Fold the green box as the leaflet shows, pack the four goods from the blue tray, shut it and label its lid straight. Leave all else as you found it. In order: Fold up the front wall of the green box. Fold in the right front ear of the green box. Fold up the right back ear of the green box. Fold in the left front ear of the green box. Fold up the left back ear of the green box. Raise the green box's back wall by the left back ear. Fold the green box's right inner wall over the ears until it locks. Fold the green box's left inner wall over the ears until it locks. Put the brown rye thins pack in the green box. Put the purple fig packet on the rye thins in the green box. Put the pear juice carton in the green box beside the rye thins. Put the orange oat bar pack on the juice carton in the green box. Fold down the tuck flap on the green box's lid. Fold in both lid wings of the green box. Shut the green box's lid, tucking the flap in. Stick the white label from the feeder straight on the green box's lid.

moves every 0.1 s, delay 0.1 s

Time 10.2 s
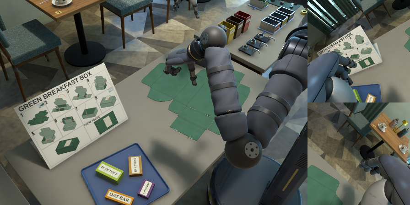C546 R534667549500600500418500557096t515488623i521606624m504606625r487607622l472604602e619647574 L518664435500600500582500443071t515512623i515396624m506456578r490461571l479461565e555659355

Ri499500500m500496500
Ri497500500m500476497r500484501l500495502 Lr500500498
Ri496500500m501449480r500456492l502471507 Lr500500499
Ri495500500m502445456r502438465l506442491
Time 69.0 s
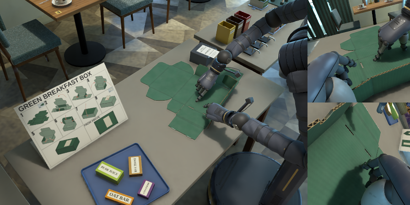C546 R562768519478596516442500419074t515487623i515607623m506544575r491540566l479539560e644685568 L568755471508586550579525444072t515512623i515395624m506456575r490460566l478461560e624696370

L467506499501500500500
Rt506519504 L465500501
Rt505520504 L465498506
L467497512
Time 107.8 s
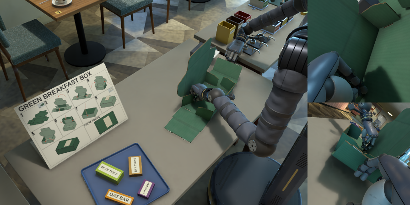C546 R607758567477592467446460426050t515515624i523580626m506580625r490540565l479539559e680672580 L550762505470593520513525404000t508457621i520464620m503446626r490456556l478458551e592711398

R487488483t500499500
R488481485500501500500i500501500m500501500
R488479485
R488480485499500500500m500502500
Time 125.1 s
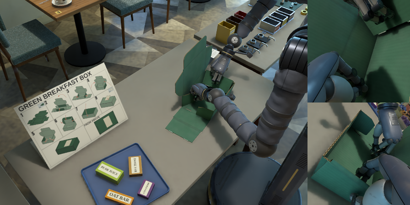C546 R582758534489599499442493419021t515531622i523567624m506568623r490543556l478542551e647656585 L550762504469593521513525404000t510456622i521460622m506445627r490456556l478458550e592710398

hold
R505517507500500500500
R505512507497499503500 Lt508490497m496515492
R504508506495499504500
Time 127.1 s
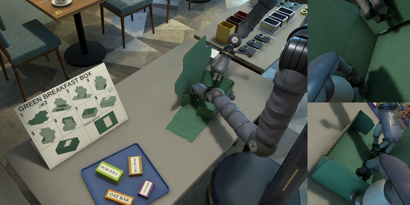C546 R582758534489599499442492419020t515532622i524567624m506567623r490544555l478542551e648657585 L550761504468593521513526404000t512456622i521460622m509445627r490457556l478458550e592710398

Lt510489496m496515492
hold
hold
R503518504502500497500 Lt511489496
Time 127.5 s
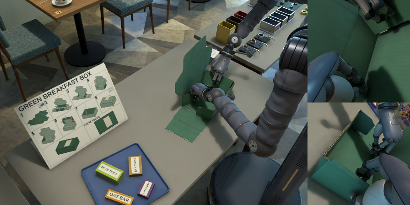C546 R582758534489599499442492419020t515532622i524567624m506567624r490544555l478542551e648657585 L550762504468593520513525404000t512456622i521459622m509445627r490457556l478458550e592710398

R503519504
R503520504502500497500
hold
R503520504
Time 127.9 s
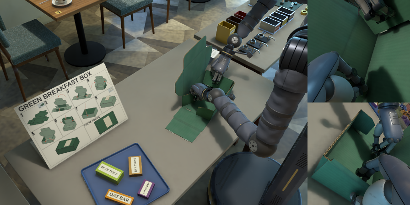C546 R582758534489599500442493419019t515532622i524567624m506567624r490544555l478542551e647656585 L550762504468593520513525404000t512456622i521459622m508445627r490457556l478458550e592710398

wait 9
R503520505
R504521505
hold
R504521506
hold
hold
hold
hold
hold
hold
R504516506499500500500t502515495i499492498m500492497
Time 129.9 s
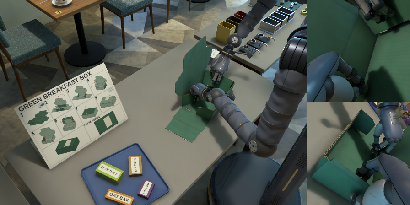C546 R582758534489599500442493418019t515533622i524567624m506567624r490544555l478542551e647656585 L550761504468593520513525404000t512456622i521459622m508445627r490456556l478458550e592710398

R504512506497499503500t500500501i500499500m500499500
R503509506496498504500t500498500i500501500m500501500
R503508505496499503500t500498500i500502500m500502500
R502506504493499505500i500501500
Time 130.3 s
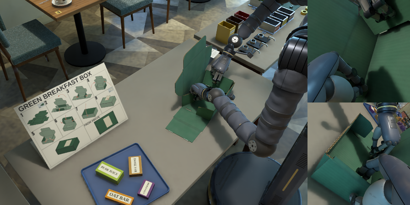C546 R582758534484599495445487418023t515531623i524569624m506568624r490544556l478542551e654661584 L550762504468593520513525404000t512456622i521459622m508445627r490457556l478458550e592710398

R500504502489499507500
R500503502486499508500i500499500
R499503501486499508500r500499499
R499505500491500505500t500497501i500501500m500502501r500496509l501497509
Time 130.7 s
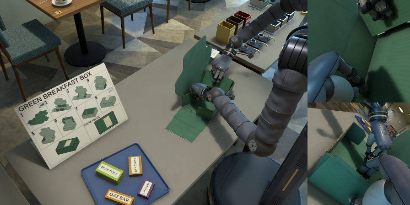C546 R582758534474594480449468420029t515527623i524571625m506570624r490544556l478542551e664672581 L550762505468593520513525404000t512456622i521459622m508445627r490457556l478458550e592710398

R499509500t500504500i499499500m500499500l501498508
R499512500t500513498i499495499m500495499r500498506l501499504
R499516500t501521495i499489498m500490497r500500501l500501498
R499518500t501520494r500501499l501500497
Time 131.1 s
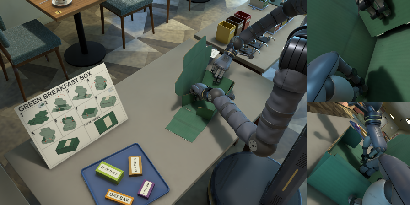C546 R582757534469592476451463421028t516527623i523570625m506569624r490541559l479539558e667676578 L550761504468593520513525404000t512456622i521459622m508445627r490457556l478458550e592710398

R499520500t501514496i499495499m500496499r500500498l501501498
R499520499t500509498i500501500m500501500r500500499l501501498
Rt500505499i500503501m500504501l500500498
Rt499503500i500504501m500504501r500499499l500500498
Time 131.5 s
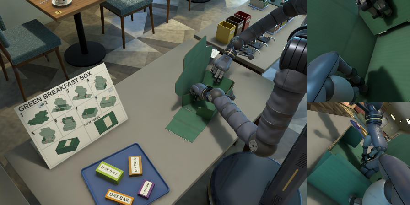C546 R582758534469592477451464421024t516527623i523566624m506565623r490545557l479540554e667676578 L550762504468593520513525404000t512456622i521459622m508445627r490457556l478458550e592710398

Rt499502500i500504501m500504501r500498500
Rt499501500m500503501r500498502l500501499
R501519500497500498500t499502500r500498503l500500501
Rt499506499i500499499m500499500r500498504
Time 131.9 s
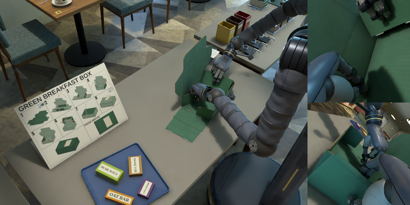C546 R581758534469592477451464421031t516524624i523571625m506570624r490544556l479540553e667676578 L550762504468593520513525404000t512456622i521459622m508445627r490457556l478458550e592710398

Rt500511498i500496499m500496499r500498503l501500500
R501519501498500496500t500516497i500494499m500494499r500499501l500501499
R501519500501501494500t500518496i499493499m500494498l500501498
R500519500505501492500t500516496
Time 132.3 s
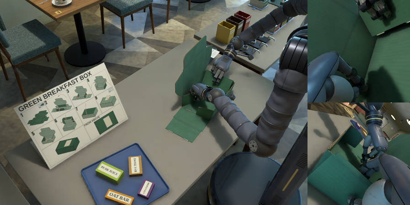C546 R581758534469592478451465420028t516525624i523569624m506567624r490544556l478541553e667676578 L550762504468593520513525404000t512456622i521459622m508445627r490457556l478458550e592710398

R500519500504501492500t500511498i500499500m500499500r500499500l500501498
R501518500501501493500t499507499i500502501m500502501r500500501
Rt499504499i501503500m500504501
R501518501498500497500t499502500i500503501m500504501r500499503l501500501
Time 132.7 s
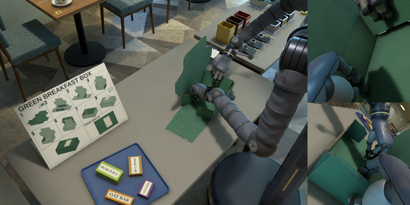C546 R581758534474596486448475419026t516526624i523568625m506567624r490543554l478542551e663671581 L550762504468593520513525404000t512456622i521459622m508445627r490457556l478458550e592710398

Rt499501500i500503500r500499504l501499502
Rt499501500m500502500r500498506l501499503
Rt499500500m500502500r500498507l501499503
R502517501i500501500r500498508l501499503
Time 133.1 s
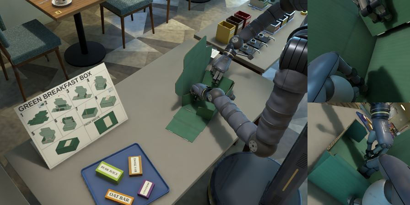C546 R581758534474596487448474418031t516525624i523571625m506570625r490543554l478541552e663671581 L550762504468593520513525404000t512456622i521459622m508445627r490457556l478458550e592710398

Rt499504499i500498500m500499500
Rt500509498i500496499m500496499r500499506l501500500
Rt500513497i500493499m500494499r500500504l500501498
Ri500495499r500500502
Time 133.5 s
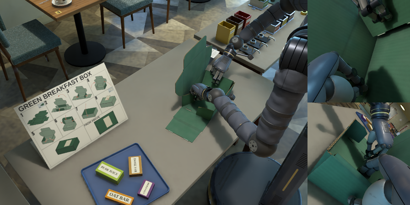C546 R581758534473595487448474419029t516525624i523570625m506569624r490542555l479540555e663671581 L550762504468593520513525404000t512456622i521459622m508445627r490457556l478458550e592710398

Rt500510498i500497500m500498500r500500502l500501498
Rt500507499i500501500m500501500r500500501l500501498
Rt500506499r500500502
Rt500504500i500502501m500502501
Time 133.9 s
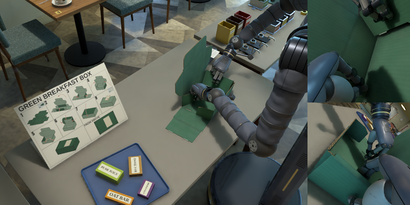C546 R581759534474596487448475418027t516525624i523568624m506567624r490543554l478542552e663671581 L550762504468593520513525404000t512456622i521459622m508445627r490457556l478458550e592710398

Rt500503500m500502501r500499504l501499501
Rt500502500i500502501m500502501r500498505l501499502
Rt500502500i500501500r500498506l501499503
Rt500501500m500501500r500498507l501499503
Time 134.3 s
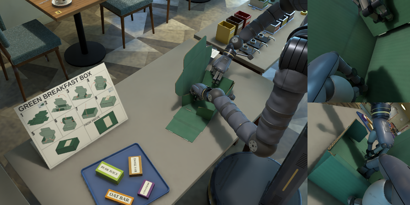C546 R581759534474596487448475418030t516525624i523571626m506569625r490543555l478541553e663671581 L550762504468593520513525404000t512456622i521459622m508445627r490457556l478458550e592710398

Rm500501500r500498507l501499503
Rr500498508
Rt500501500l500500502
hold
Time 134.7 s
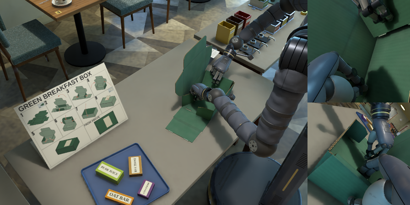C546 R581759534474596486448474419032t515524624i523571625m506570625r490542557l479540556e663671581 L550762504468593520513525404000t512456622i521459622m508445627r490457556l478458550e592710398

Rr500498507
R501517501498500496500l501499501
R501518501500500495500m500501500
R501519501502500494500t500505499i500499500m500499500
R501520501502500493500t501511498i500495499m500495499r500499506l500501499
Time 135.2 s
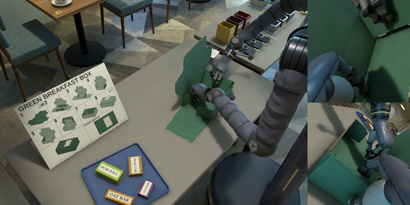C546 R581759534474596487448474419032t515524624i523571625m506571625r490542557l478539557e662671581 L550762504468593520513525404000t512456622i521459622m508445627r490457556l478458550e592710398

R502520501502501492500t501518495i499492498m499492497r500500504l501501498
R502519502503501491500t501519495i499492498m499492498r500500503l501501498
R503519502504500491500t501519494i499492498m500493498r500500502l501501498
R503519502503500492500r500500502l500500498
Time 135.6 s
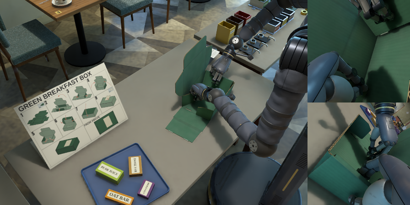C546 R581759534479598495445484418023t515528624i523566624m506565623r490542555l479540556e657666583 L550762504468593520513525404000t512456622i521459622m508445627r490457556l478458550e592710398

R503518502503501492500t501518495i500495499m500496499l500500498
R504517502503501492500l500500498
R504517503502501493500t501518494i500496499m500496499r500501503l500501498
Rt501518494i499496499
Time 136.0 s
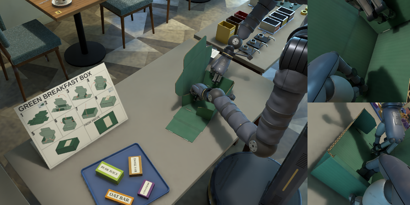C546 R581760534485599503444494417017t516530624i523563624m506562623r490543553l478540553e646657584 L550762504468593520513526404000t512456622i521459622m508445627r490457556l478458550e592710398

Ri499495499m500496499l500501498
hold
hold
hold
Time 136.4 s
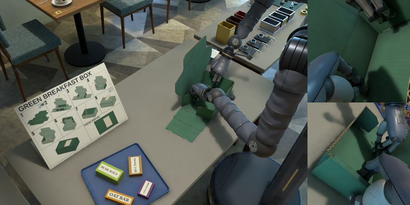C546 R581760535486599505444497417015t516531623i523561624m506561623r490543552l478541551e642654584 L550762504468593520513525404000t512456622i521459622m508445627r490456556l478458550e592710398

R505515503496501497500t502522493i499494499m499495499
R505513503495501498500t503533485i499488496m499490495r500500504e525526498
R505511504494500499500t504535484m499489495e527526498
R505510504494500499500t504537483i498486495m500487495r500500503e523524497
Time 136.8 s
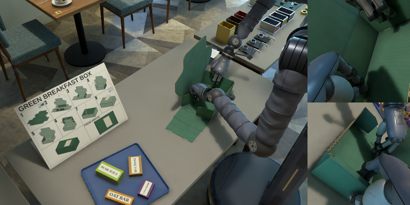C546 R582760535486599504444495417012t516532624i523559624m506559622r490543553l478541551e645656584 L550762504468593521513526404000t512456622i521459622m508445627r490457556l478458550e592710398

R504509503494501499500t504537482m500488495e523522497
R504507503494502499500
R504506503493501500500
R504506502493501500500
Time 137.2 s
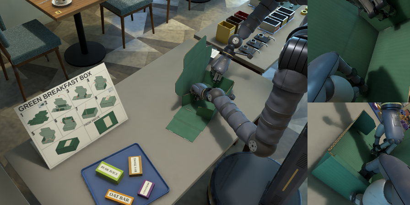C546 R582759535484599501445491417010t515533624i522558624m507557623r490544555l478541551e651660585 L550761504468593521512525404000t512456622i521459622m508445627r490457556l478458550e592710398

R503505502493501500500
R503504502494501500500 Lt504490496m497513493
R503504502494501499500t505538481
R503504502495501499500 Lt507490496m497514492
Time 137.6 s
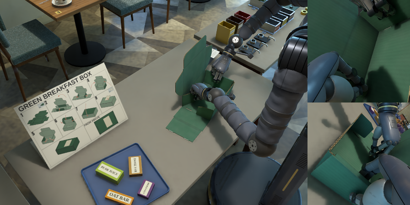C546 R582759535481598496446486417010t515532624i522557624m507557623r490544556l478541551e657664584 L550761505469593520512525404000t512456622i521459622m508445627r490456556l478458550e593710398

hold
hold
R502507501t505535484i499490496m499490495r500499499 Lm498514493
R502510502497501497500t504528488i500494497m499494496
R503512502498502496500t503524491i500496499m499496498
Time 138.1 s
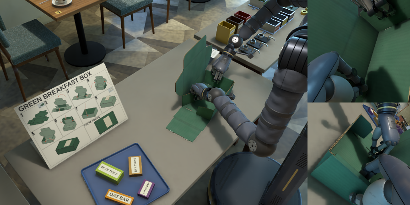C546 R582759535480598494447485417010t515532624i522557624m507557623r490544556l478541551e658665583 L550762505469593521512525404000t512456622i521459622m507445627r490456556l478458550e592710398

R503515502498502495500t502521493i500497499m500498499
R503517502498501495500t502519494i500498499m500498499
R503519502499501494500t502517494i500499499m500499499
R503520502500502493500t502516495
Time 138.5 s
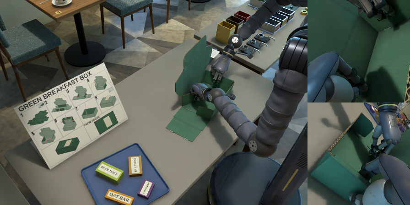C546 R582759535482598497446487417012t515531625i523557624m506557623r490544555l478541551e655664584 L550762504469593521512526404000t511456622i521459622m505445627r490456556l478458550e592710398

R504520502500502493500i499500500m500501500
R504521502500501492500t501515496
R504522502500501492500i500501500
Rt501514496
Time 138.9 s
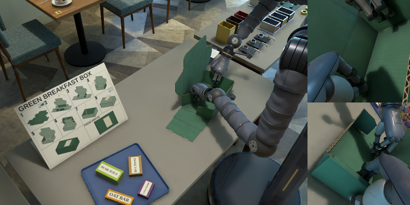C546 R582760535487599502445494417013t515530624i522558623m506558623r490543553l478541551e648658584 L551762504469593521512526404000t511456622i521459622m505445627r490456556l478458550e592710398

hold
hold
Ri500499500
R505519503496501497500t502524492i499494499m500495498r500500505l501500501
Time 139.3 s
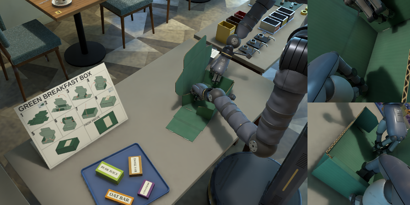C546 R582760535489599504444497417014t515530624i523560624m506559623r490543552l478541551e644656584 L551762504469593521512526404000t511456622i521459622m505445627r490456556l478458550e592710398

R506517503495501498500t505537483i498487495m499488494
R506516503495501498500t506543477i498484493m499485492
R505514503495501499500t506543477i498484493m499485493r500500503
R505512503495501499500
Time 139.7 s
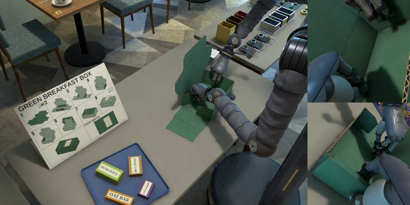C546 R582760536487599503444495417010t515532624i523558623m506557623r490543553l478541551e647657585 L550762504469593521512526404000t511456622i521459622m505445627r490456556l478458550e592710398

R505510502494501499500l500501499
R505509502494501500500m499486492
R505508502493500500500 Lt509491497m500513493
R505507502493500500500
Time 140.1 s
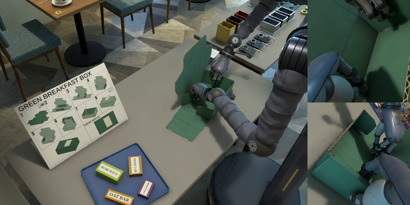C546 R582759536484599501445492417010t515532624i523557624m506557623r490543554l478542551e651660585 L550762505469593521512526404000t511456622i521459622m505445627r490456556l478458550e592710398

R504506502493501500500 Lt505491496
R504505502492501501500
R504504502492501501500 Lt507491496
R504504502493501500500 Lt507491497
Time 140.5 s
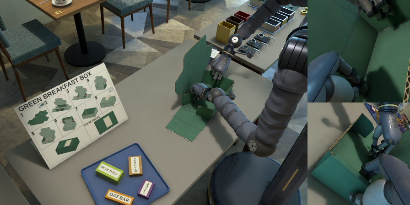C546 R582759536481598496447486416010t515532624i523557624m506556623r490544556l478542551e657665584 L550762505469593521512526404000t511456622i521459622m505445627r490456556l478458550e592710398

R503504502494501500500
hold
R503504502495502499500
hold
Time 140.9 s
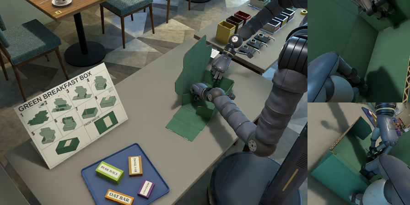C546 R582759536479597492448482417009t515532624i523557624m506556623r490544557l478542551e660667583 L550762505469593521512525404000t511456622i521459622m505445627r490456556l478458550e592710398

hold
R503504502495500504500
R504504502495500509500
R505503502494500512500
